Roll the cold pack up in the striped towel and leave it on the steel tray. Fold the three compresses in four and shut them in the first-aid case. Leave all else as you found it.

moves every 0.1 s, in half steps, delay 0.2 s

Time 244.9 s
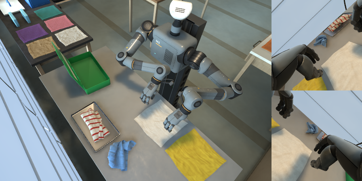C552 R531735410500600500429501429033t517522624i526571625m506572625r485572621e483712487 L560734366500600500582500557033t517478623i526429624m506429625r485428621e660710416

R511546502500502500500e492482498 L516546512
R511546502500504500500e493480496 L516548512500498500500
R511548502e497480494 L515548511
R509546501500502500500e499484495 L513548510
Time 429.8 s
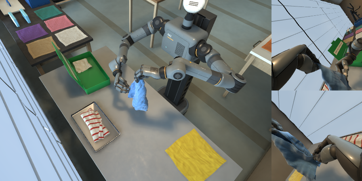C552 R494717422578525443442497419000t516542624i524550625m506550625r487548621e489721557 L510676406445584506583555491000t512457623i523454623m506448627r487452621e642675402

R492480525511506525500 L506510497500486496500e509486505
R491480523512506523500 L508510498500486496500
R491480523512506523500 L508510498499486495500
R493482524509506524500 L505512499499486495500
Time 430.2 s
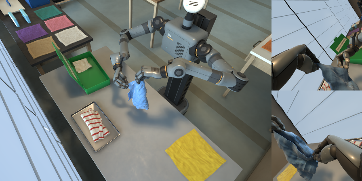C552 R492714428569543442438492422000t515542624i524550625m506550625r487548621e486713563 L511678406448585501585552500000t512457623i523454624m506448627r487452621e644672403

R494480522509508524500 L505510499500486496500
R494480522511508525500 L505512499500484496500
R495480520511506525500 L505512499500484496500
R498482520512506523500 L506514501500486496500t510464480
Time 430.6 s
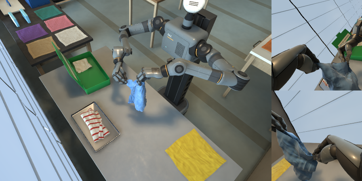C552 R490711432558557442436488424000t515542624i524550625m506550625r487548621e484709567 L513680405451587496587549508000t512457623i523454624m506448627r487452621e645673403

R496484519512508523500 L506514501500486496500
R497484517514510524500 L506514501500484496500
R499482518514510524500 L506514501501484494500
R500482516516510524500 L506514501501484494500
